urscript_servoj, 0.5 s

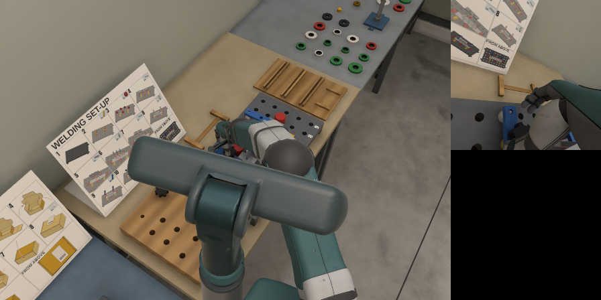R joints -50 55 80 8 0, 490 537 933, 0 0 -100, 64 77 -1, 62, tips 17 7 125, 24 85 126, 6 84 126. Torso joints 719. Base. Camera -213 67 2050, 50 33 -80, 55 -83 0
servoj([-0.8735, 0.9619, 1.3975, 0.1435, 0.0012])
rq_move(89)
set_thumb([0.017, 0.007, 0.125])
set_index([0.024, 0.085, 0.126])
set_middle([0.006, 0.084, 0.126])
set_torso([0.719])
set_base([0.000, 0.000, 0.0000])

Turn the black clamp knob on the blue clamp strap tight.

servoj([-0.8626, 1.0495, 1.2133, 0.2315, 0.0002])
rq_move(118)
set_thumb([0.015, 0.018, 0.124])
set_index([0.024, 0.084, 0.126])
set_middle([0.006, 0.085, 0.125])
set_base([0.000, 0.000, 0.0007])
